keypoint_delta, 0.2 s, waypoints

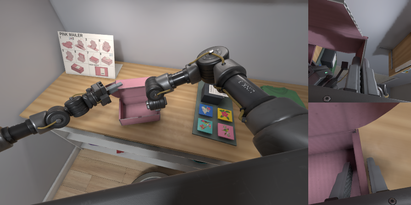R 14 615 457, 1 83 56, 97 -14 18, 26. L -171 430 434, 78 0 63, 0 -100 0, 2. Head -10 53. Camera 647, 0 80 60, 100 0 0

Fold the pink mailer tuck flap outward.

R504502499490497505500498505 L496464508498521510503570473
